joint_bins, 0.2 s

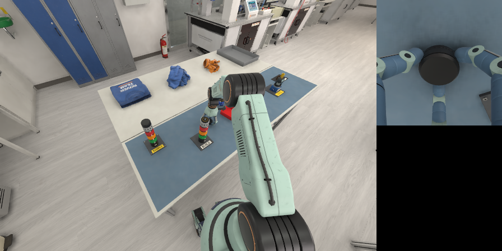R joints 13 53 75 2 45 -156, 575 -135 15, -1 0 -100, -79 61 0, 45, tips 0 -30 146, 26 15 146, -27 15 146. Torso joints 286. Base. Camera 44 188 730, 59 -18 -79, -29 -96 0

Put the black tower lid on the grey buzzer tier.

128 123 130 128 132 128 54 128 128 128 128 128 128 128 128 128 128 128 128 128
